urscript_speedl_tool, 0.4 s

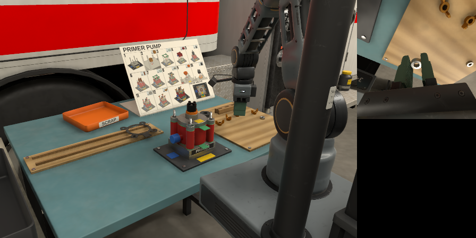R 214 376 957, 0 100 1, 14 -1 99, 19. Base. Camera 466, 0 39 92, 100 -1 0

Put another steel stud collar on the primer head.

speedl(in_tool([0.122, -0.170, -0.101, 0.00, 0.00, 0.00]), a=5)
rq_move(255)
set_base([0.000, 0.000, 0.000])
